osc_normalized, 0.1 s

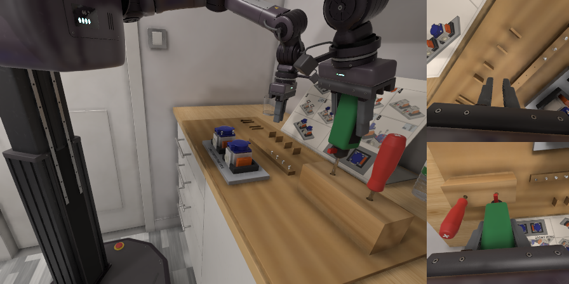R 698 -39 194, 30 17 -94, -50 87 0, 42. L 597 257 105, 0 0 -100, -45 -89 0, 17. Base. Camera 512 -476 317, -17 90 -41, 98 21 5

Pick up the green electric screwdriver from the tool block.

[-0.001, 0.002, 0.071, 0.000, 0.000, 0.000, 0.42, -0.002, 0.000, 0.002, 0.000, 0.000, 0.000, 0.69, 0.000, 0.000, 0.000]
